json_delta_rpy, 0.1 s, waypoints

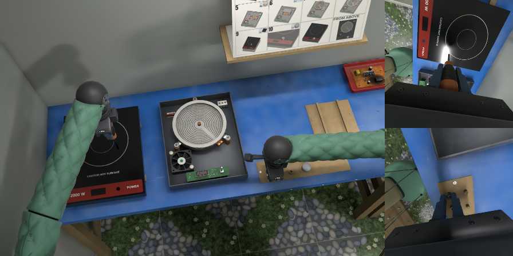R 561 -26 29, 0 -1 -100, 99 -12 0, 14. L 772 468 247, 0 0 -100, 99 -12 0, 29. Base. Camera 105 317 1415, 46 -8 -89, -26 -96 -5

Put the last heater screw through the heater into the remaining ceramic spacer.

{"right": {"position": {"x": -0.1, "y": 0.0, "z": 0.3}, "rotation": {"roll": 0.1, "pitch": -0.1, "yaw": 0.1}, "grip": 0.08}, "left": {"position": {"x": 0.4, "y": 0.5, "z": -0.2}, "rotation": {"roll": -0.9, "pitch": 0.1, "yaw": 0.0}, "grip": 0.00}}
